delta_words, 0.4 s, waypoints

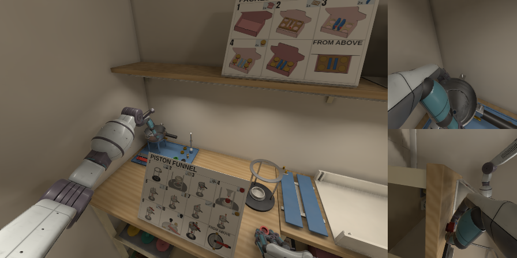R 285 675 302, 2 46 89, -100 -5 5, 16, tips 23 33 153, 23 81 155, 9 56 78. L -258 543 856, 39 91 16, 40 -1 -92, 119, tips 21 17 149, 30 -136 149, 5 -134 152. Base. Camera 696, 0 52 85, 100 0 0

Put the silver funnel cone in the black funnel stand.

R right 0 close 15t502516496i502484495m500500500 L up 29 tipaway 0 close 2t501464504i499521505m500518502 B500500500
